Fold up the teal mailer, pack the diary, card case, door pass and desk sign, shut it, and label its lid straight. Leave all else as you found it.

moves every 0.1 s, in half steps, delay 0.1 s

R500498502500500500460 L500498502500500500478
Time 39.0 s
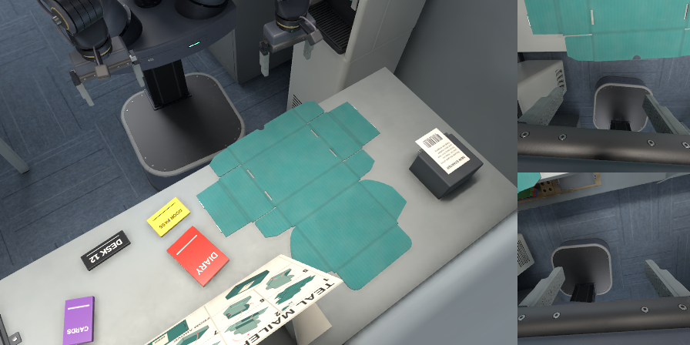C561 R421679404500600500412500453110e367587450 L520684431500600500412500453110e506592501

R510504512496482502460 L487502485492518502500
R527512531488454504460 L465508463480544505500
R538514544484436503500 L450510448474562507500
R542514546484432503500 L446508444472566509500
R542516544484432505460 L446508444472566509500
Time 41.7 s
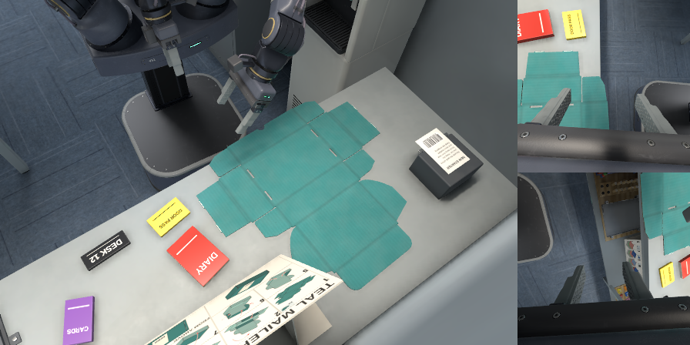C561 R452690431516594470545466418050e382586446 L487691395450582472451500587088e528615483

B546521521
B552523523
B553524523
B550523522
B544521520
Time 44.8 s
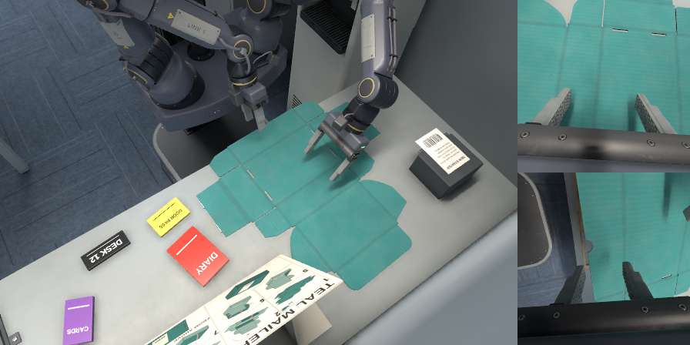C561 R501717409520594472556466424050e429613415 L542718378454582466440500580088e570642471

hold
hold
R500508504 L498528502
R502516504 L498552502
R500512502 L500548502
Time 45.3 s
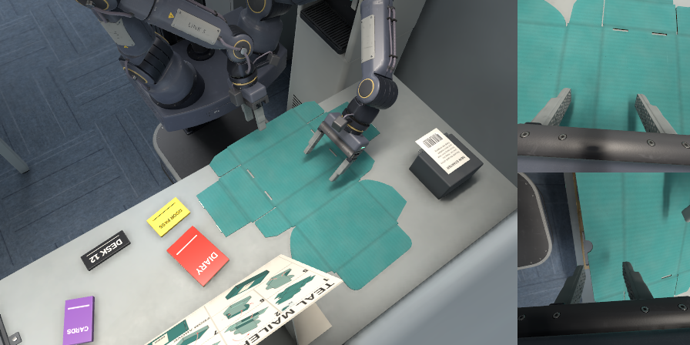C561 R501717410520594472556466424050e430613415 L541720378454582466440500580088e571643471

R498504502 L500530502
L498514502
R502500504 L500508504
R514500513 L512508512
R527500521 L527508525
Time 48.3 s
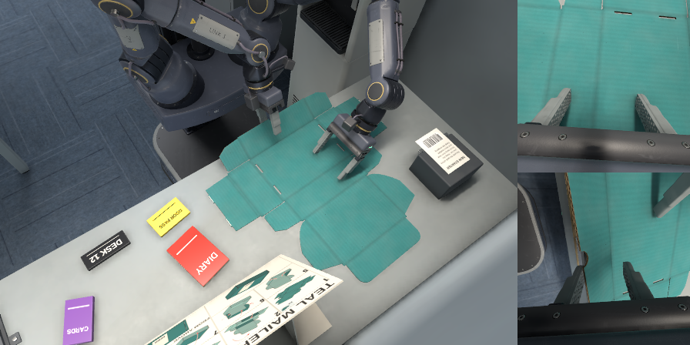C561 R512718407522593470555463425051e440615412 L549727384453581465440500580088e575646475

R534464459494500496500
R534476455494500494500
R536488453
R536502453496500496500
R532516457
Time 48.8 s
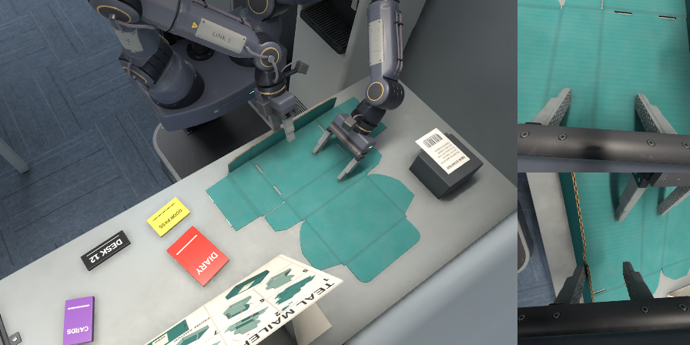C561 R521712395524591467554459427051e440615410 L549727384453581465440500580088e575646475

R525528467
R519534475
R513530482
R506520492
hold
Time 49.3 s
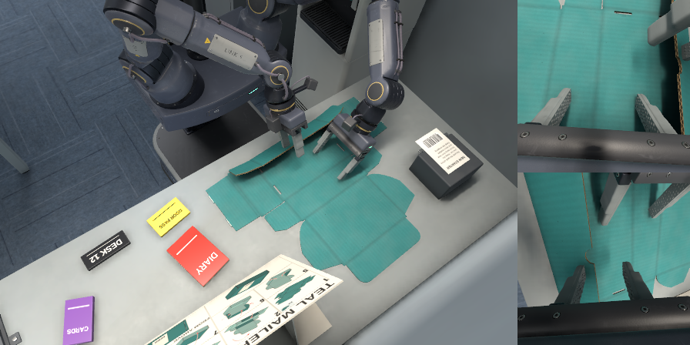C561 R526717389525591467554458427050e447619405 L549727384453581465440500580088e576646475

R502514496
hold
hold
hold
hold
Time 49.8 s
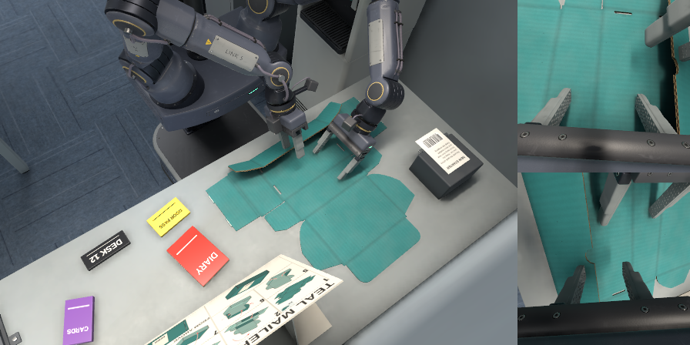C561 R526718388525591467554458427050e447619405 L549727384453581465440500580088e576646475

hold
hold
hold
hold
hold
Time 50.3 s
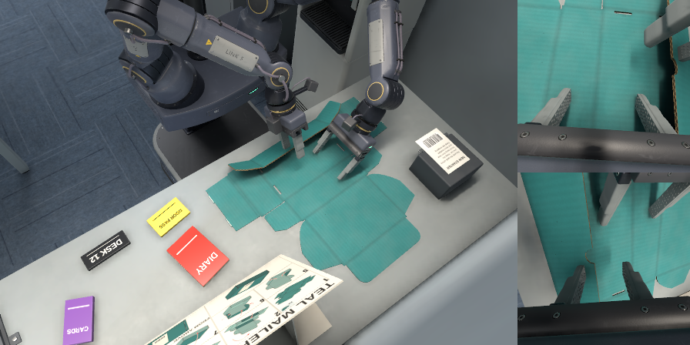C561 R526718388525591466554458427050e448619405 L549727384453581465440500580088e576646475

hold
hold
R473484525498500500510
R442462548
R418458549
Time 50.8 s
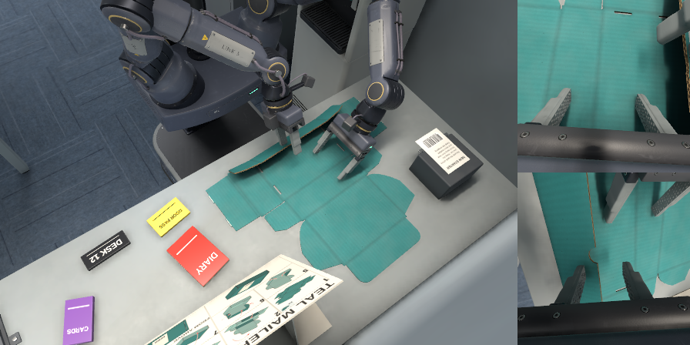C561 R522715392525591466554458427050e445618407 L549727384453581465440500580088e575646475

R404468538
R395480530
R393490520
R394498510
R392506504
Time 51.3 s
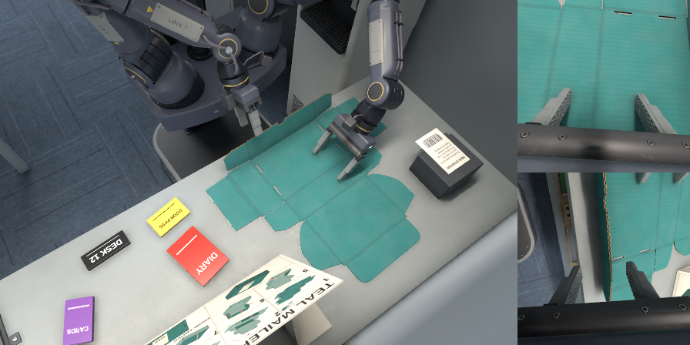C561 R496709400526590465554457428060e419612419 L549727384453581465440500580088e575646475

R394518498
R408532490
R457556474
R504574462
R532554451
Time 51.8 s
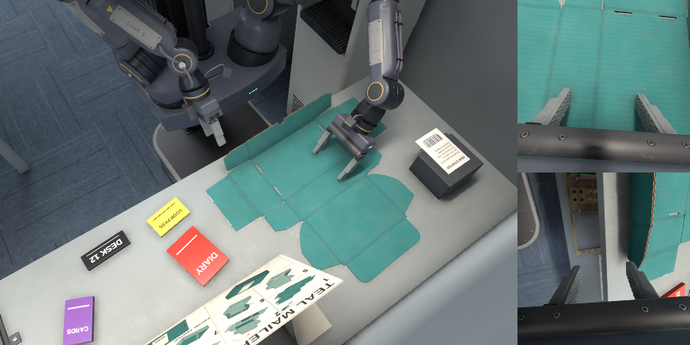C561 R476719396525590466554457428060e403612431 L549727384453581465440500580088e576646475

R544518444
R546502448
R546500458500500500500
R547500470508500506500
R547500484516500513500
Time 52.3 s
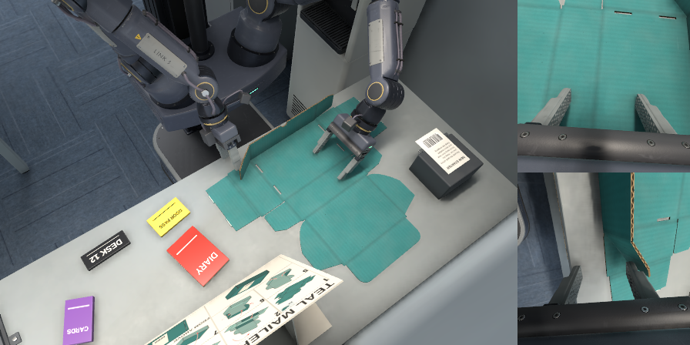C561 R487724383524591467555459427060e419613415 L549727384453581465440500580088e575646475

R548500502525500519500
R545498520535500525500
R541494536537500526500
R540492546531500523500e552530456
R542494552517500515500
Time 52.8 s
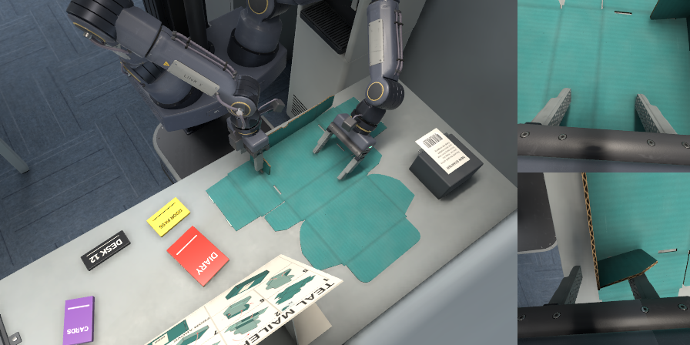C561 R499723387504600495559493420060e432619402 L549727384453581465440500580088e575646475

R542498552506500504500
R527500535
hold
R500500500
hold
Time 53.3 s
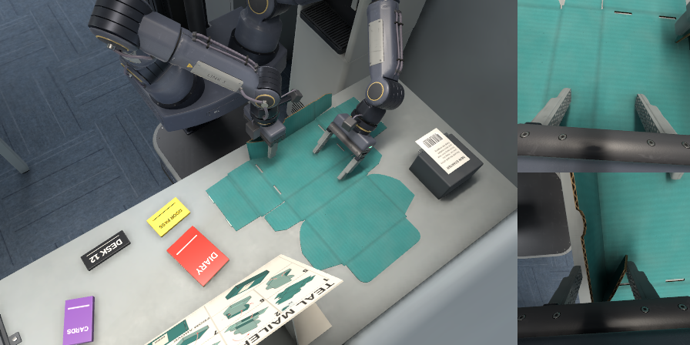C561 R506723395500600500560500420060e441622399 L549727384453581465440500580088e575646475

hold
R500500502500500500460
R502500504500500500460
R502500504500500500460
R500498502500500500460
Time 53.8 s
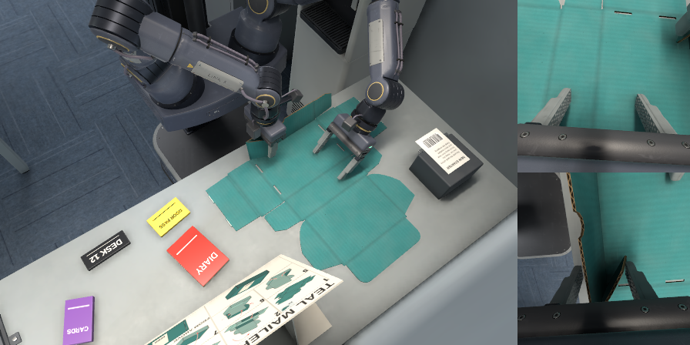C561 R507723396500600500560500420050e441622399 L549727384453581465440500580088e575646475

R498498500500500500469
hold
hold
hold
R496452496502502500536
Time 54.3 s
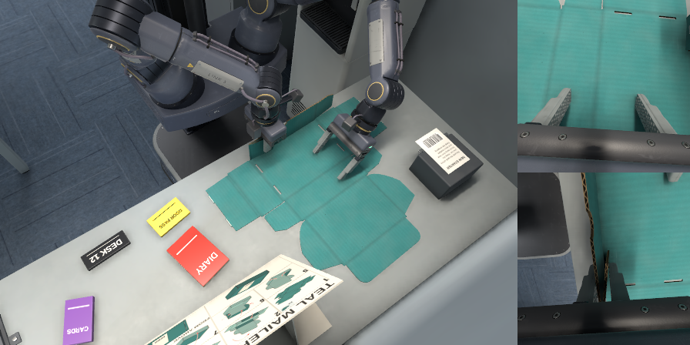C561 R507723395500600499560499420013e441622399 L549727384453581465440500580088e575646475

R497408486502510500500
R501410464502538500500
R506448444504564500500
R509478434504576500500
R509494432504580500500
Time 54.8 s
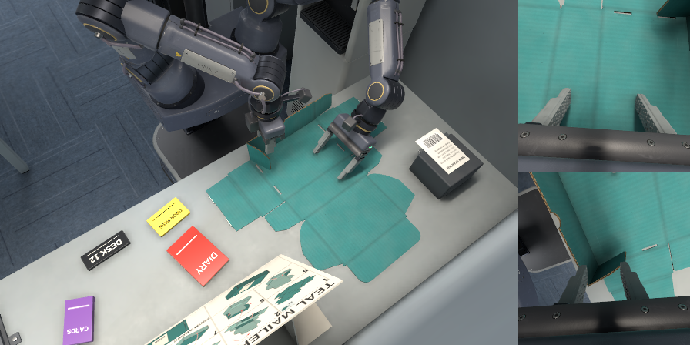C561 R508706386501600501529501404049e436619402 L549727384453581465440500580088e575646475

R509502432504582500500
R509504432502582500500
R509504434502580500500
R509506430502580498500
R511518424502576498500
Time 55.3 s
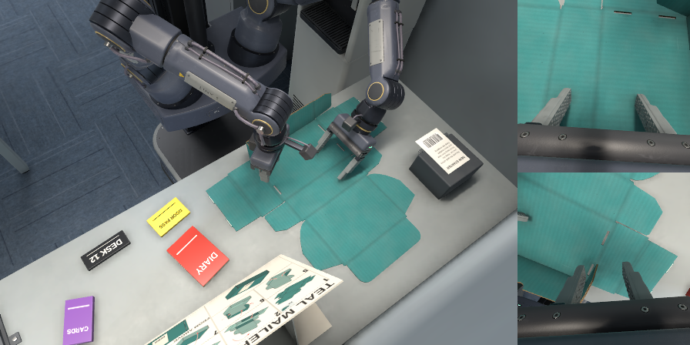C561 R510707367503600504454504412049e442622399 L549727384453581465440500580088e575646475

R515534417502572498500
R517556421502546500500
R517570431500520500500
R510550458
hold
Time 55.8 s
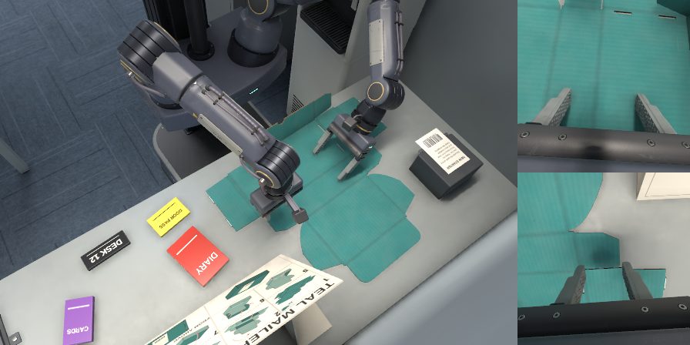C561 R514720347504600504420506441049e452633389 L549727384453581465440500580088e575646475

R500500500
hold
R500502502
R500516502
R500530500
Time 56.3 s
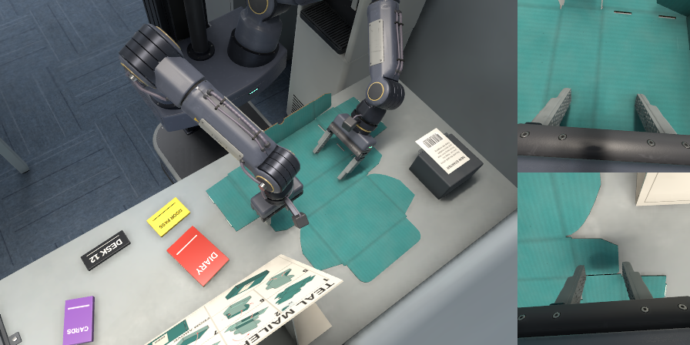C561 R514721346505600503420506440049e453634388 L549727384453581465440500580088e575646475

R500532500
R500526502
R500516502
R500510500
R502504502
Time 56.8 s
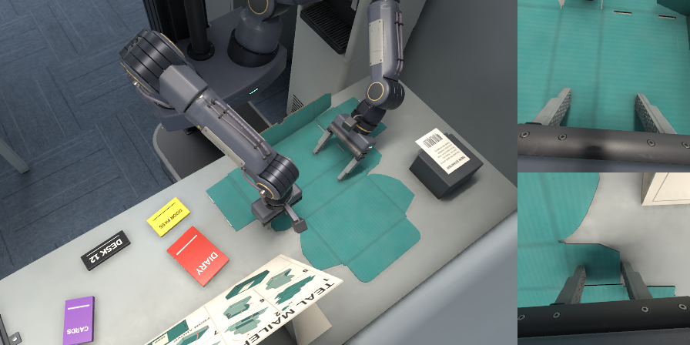C561 R515728346505600503420506440049e455636386 L549727384453581465440500580088e575646475

R506504504
R508502506
R512502508
R510502508
hold
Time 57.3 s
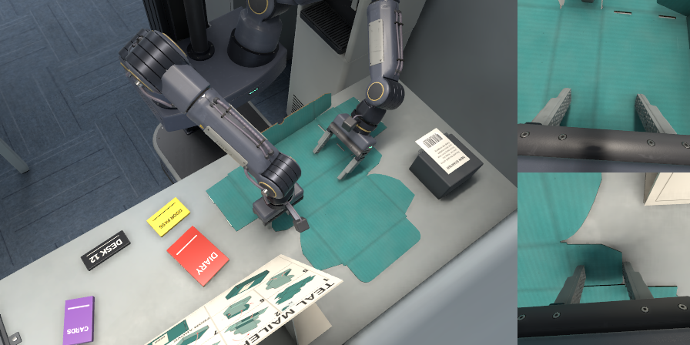C561 R515728346504600503420505440050e456636387 L549727384453581465440500580088e575646475

hold
R508498506
R508492506
R508484508
R510478508502500496500
R512470510506500492500
R514464513509498486500
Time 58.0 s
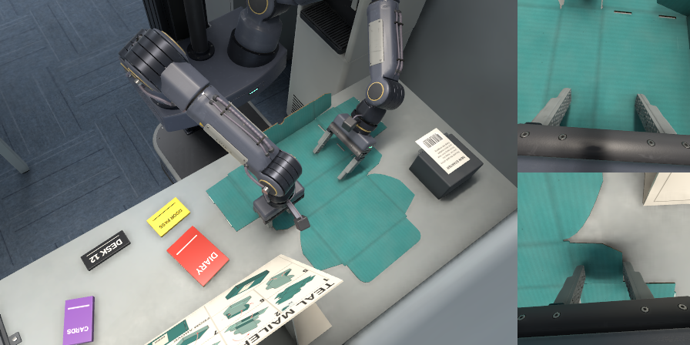C561 R516726347504600503420505441051e455636387 L549727384453581465440500580088e575646475

R519458517513498482500
R525454523515500483500
R535456529515500481500
R543460536517500477500
R552470542519498475500
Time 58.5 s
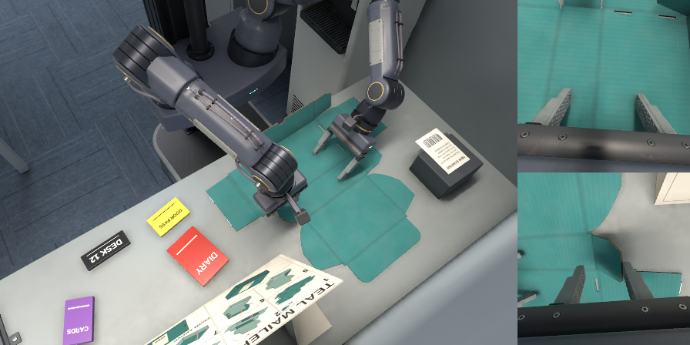C561 R520714350517598512421521442051e450633387 L549727384453581465440500580088e575646475

R556484546519498475500
R558508546515500483500
R552528542508500490500
R543546534
R531544525502500496500
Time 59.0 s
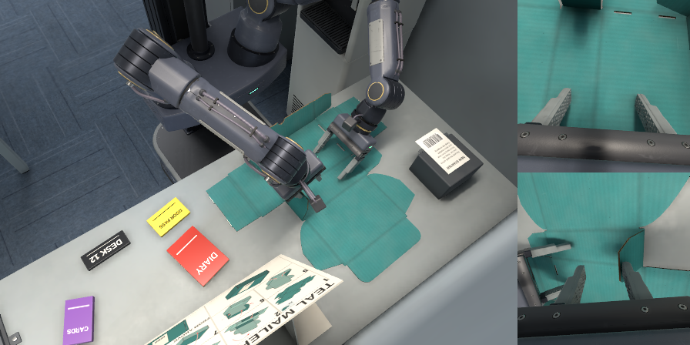C561 R534712361532591524427541445050e451635386 L549727384453581465440500580088e575646475

R521542519
R516536513
R510528508
R504520504
R500510502
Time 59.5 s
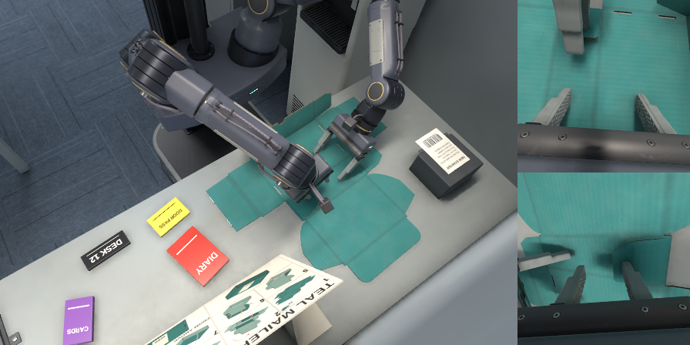C561 R540723365534591525427542446050e456639384 L549727384453581465440500580088e575646475

hold
R500506502
hold
R500502502500500500539 L500518504502502498472
R494488498
R488468494
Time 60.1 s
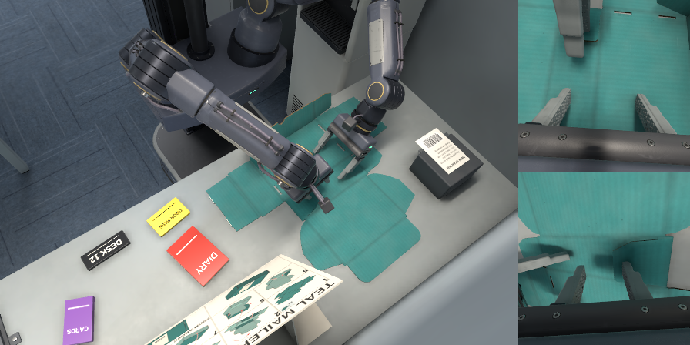C561 R540723365534591524427542445051e457639384 L549727384453581465440500580088e575646475

R479452485
R473442481
R471436479e470486501
R477436485e476488503 L498512506504500496500
R486454491e490490506 L495476524509498484500
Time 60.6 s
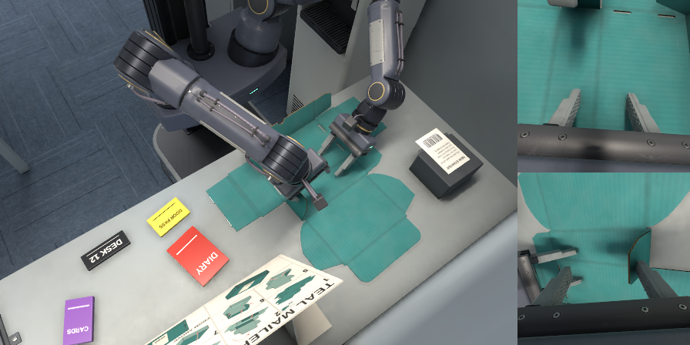C561 R534709361534591525427542446088e450635386 L549727384453581466441500581061e576646475

R496474500498492500500 L492438548517498471500
R497490514486458495500 L487416572524498455500
R495504524474424491500 L486426592530496445500
R495510528468406491500 L486436604528496443500
R495512526466404491500 L488450610520496447500
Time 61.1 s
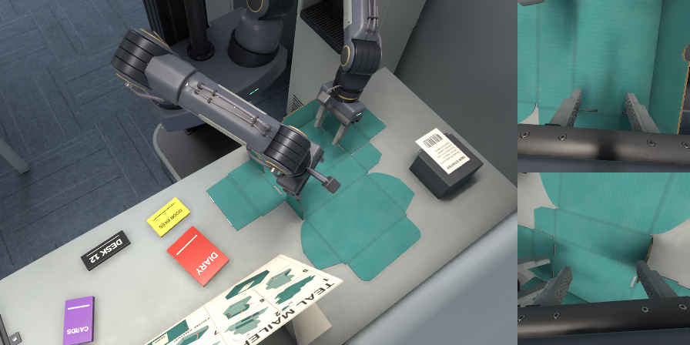C561 R532704363528593525457535417088e449634386 L547711401487598482440506580060e558625482

R497514526466404489500 L485476614504496460500
R497516524468404491500 L481498615489498474500
R497530522468406491500 L481508615483500481500
R499548522470414491500 L480512611481500485500
R497574514480442493500 L482522609481500485500
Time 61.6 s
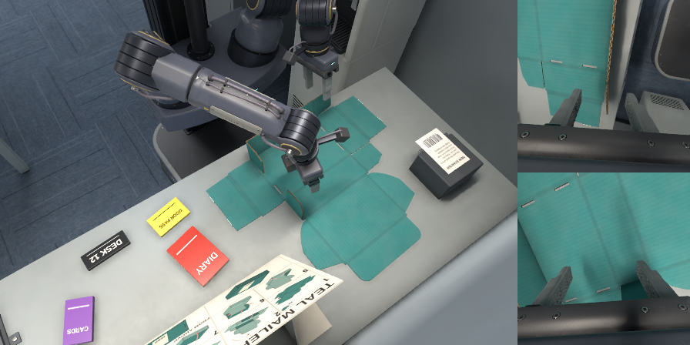C561 R532711369517597516544507410088e450635386 L543708432517596477443528577060e540613509

R500586506492476498500 L488534596483500485500
R498566502498494500500 L504556546488500490500
R498538502 L520578497
R498524498 L517564483500500500500
R500520500 L504528492
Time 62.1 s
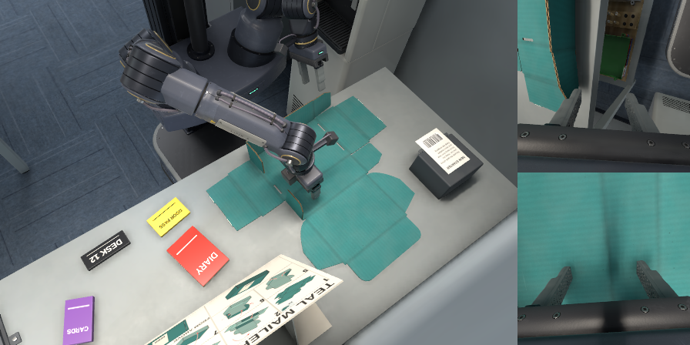C561 R532728370516598513560500420088e452640383 L543722445525591467446541573060e535612521

R498516502 L498504500
R498516502500500500500
L500500500
hold
hold
L513498484
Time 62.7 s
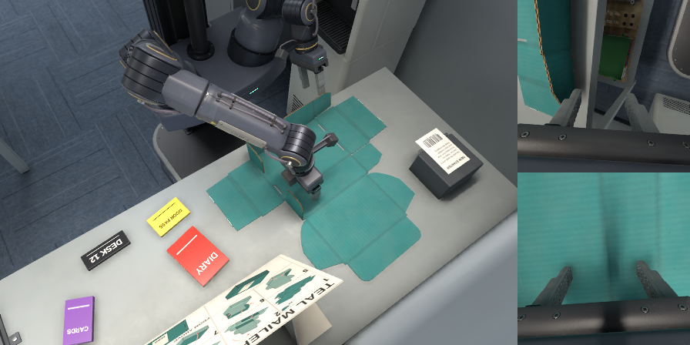C561 R532728370517598512560500420088e453640382 L544724445525591466446542573060e538612515

L532498459500498500500
L538500445
L532502447
L520502449504500502500
L508502448512500508500
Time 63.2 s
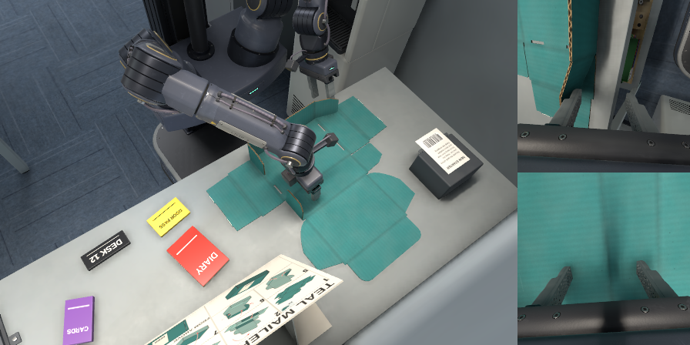C561 R532728370517598512560500420088e453640382 L550724434525591467445542572059e543614507

L492500456521500515500
L476498461531500523500
L459494466535500527500
L449490472535500527500
L441492474523500519500
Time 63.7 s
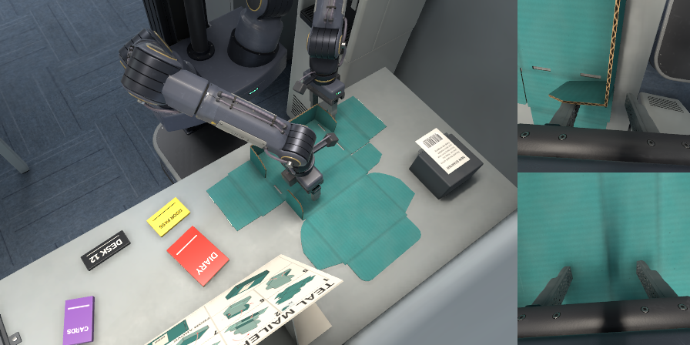C561 R532728370517598512560500420088e453640382 L547724422509599489440514579059e552619491

L435496471510500508500e504516452
L449498478
L478500491
L496500500
hold
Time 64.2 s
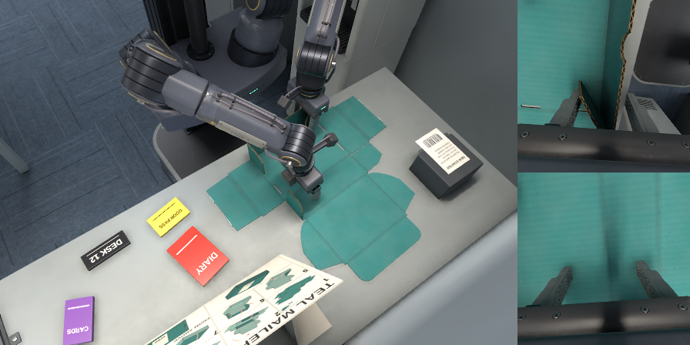C561 R532728370517598513560500420088e453640382 L534723417500600500439500579060e554623480

hold
hold
hold
L502500500
hold
hold
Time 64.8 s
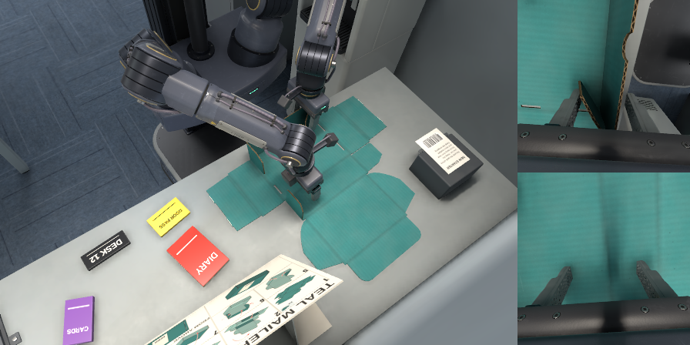C561 R532728370517598512560500420088e453640382 L534723417500600500439500580060e554623480

L498500500500500500460
L496500500500500500460
L496498500500500500460
hold
L498498500500500500460
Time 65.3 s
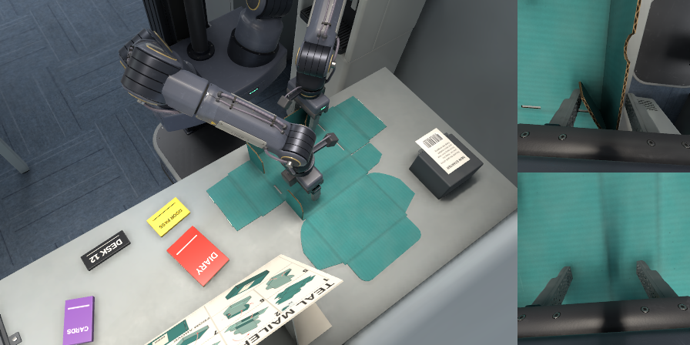C561 R532728370517598512560500420088e453640382 L534723416500600500439500579057e554623480

L498500500500500500470
hold
L500500502500500500496
hold
hold
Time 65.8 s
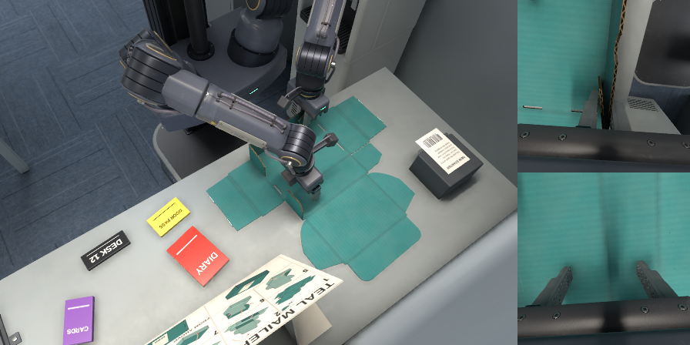C561 R532728370517598513560500420088e453640382 L534723416500600500439501579013e553623480

L504450502502498502537
L514408501502490502500
L534412489500462502500
L553446478502436504500
L561476474502422504500
